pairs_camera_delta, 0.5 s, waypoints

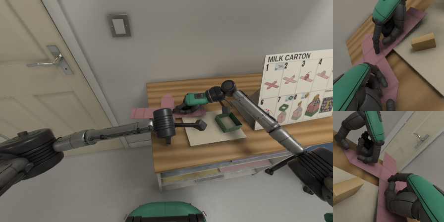R 92 13 598, -29 61 74, -95 -27 -16, 0, tips 32 80 93, 29 111 121, 5 40 64, -10 38 59, -22 37 55. L 9 105 512, -1 74 67, -1 67 -74, 14, tips 17 -26 106, 18 -67 106, 6 -44 74, -10 -40 66, -21 -39 60. Base. Head -2 41. Camera 450, 0 -67 -74

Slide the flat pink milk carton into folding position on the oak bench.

R: position x=-4 y=-1 z=+5 rotation rx=-0.6 ry=-0.1 rz=-0.9 thumb thumb_x=+1 thumb_y=-3 thumb_z=+3 index index_x=-1 index_y=-2 index_z=+1 middle middle_x=+0 middle_y=+0 middle_z=+0 ring ring_x=+0 ring_y=+0 ring_z=+0 little little_x=+0 little_y=+0 little_z=+0 | L: position x=-2 y=+1 z=+4 rotation rx=-0.5 ry=+0.1 rz=+0.0 thumb thumb_x=+0 thumb_y=+0 thumb_z=-1 index index_x=-1 index_y=+0 index_z=+3 middle middle_x=+0 middle_y=+0 middle_z=-1 ring ring_x=+0 ring_y=+0 ring_z=+0 little little_x=+0 little_y=+0 little_z=+1 | base forward=+0 left=+0 turn_left=+0.0 | head pan=-0.2 tilt=+0.0
